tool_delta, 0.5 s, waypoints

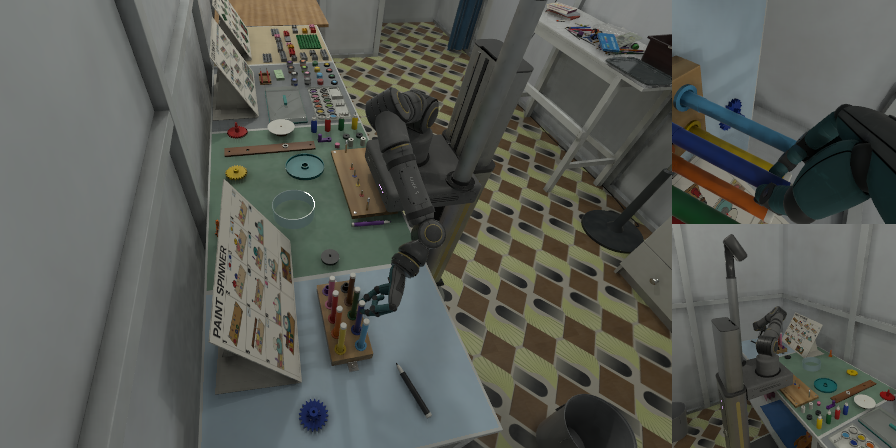R 97 711 397, -86 51 -11, 13 2 -99, 2, tips 14 28 104, 13 49 105, 5 38 52. Base. Camera 858, 4 74 67, 100 -5 0

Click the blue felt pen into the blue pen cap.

R508501504500500501504t500497500i499503500m500500499
